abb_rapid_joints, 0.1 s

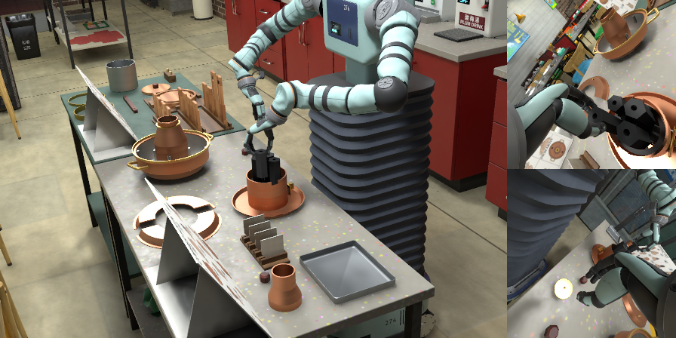R joints 21 57 -43 116 99 -68 -29, 316 -173 900, 0 1 -100, 1 100 1, 27, tips 13 20 104, 18 59 106, 4 59 105. L joints 40 56 -56 112 59 -63 55, 450 161 940, -1 -2 -100, -87 49 0, 27, tips 13 -20 104, 17 -59 105, 3 -60 105. Torso joints 354. Base. Camera 1069 1702 1687, -32 -84 -44, -92 39 -7
T_ROB_R: MoveAbsJ [20.7,57.2,-43.0,116.1,98.6,-68.1,-28.7], vmax, fine, tool0;
T_ROB_R: g_MoveTo 26.9;
T_ROB_R: Set_thumb [12.8,19.6,104.3];
T_ROB_R: Set_index [17.6,59.4,105.6];
T_ROB_R: Set_middle [3.6,58.9,105.5];
T_ROB_L: MoveAbsJ [40.3,55.6,-55.7,112.2,58.7,-63.4,54.7], vmax, fine, tool0;
T_ROB_L: g_MoveTo 27.4;
T_ROB_L: Set_thumb [12.7,-19.6,104.4];
T_ROB_L: Set_index [17.2,-59.2,105.3];
T_ROB_L: Set_middle [3.3,-60.0,105.3];
Set_torso [354.2];
Set_base [0.0,0.0,0.0];

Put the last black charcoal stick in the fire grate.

T_ROB_R: g_MoveTo 27.0;
T_ROB_R: Set_thumb [12.9,19.4,104.3];
T_ROB_R: Set_index [17.5,59.5,105.5];
T_ROB_R: Set_middle [3.6,58.9,105.4];
T_ROB_L: MoveAbsJ [39.8,55.1,-55.9,112.1,57.7,-63.3,55.1], vmax, fine, tool0;
T_ROB_L: g_MoveTo 12.4;
T_ROB_L: Set_thumb [13.9,-32.7,101.3];
T_ROB_L: Set_index [16.9,-49.9,103.3];
T_ROB_L: Set_middle [3.6,-55.3,104.1];
Set_base [0.0,-0.2,0.0];
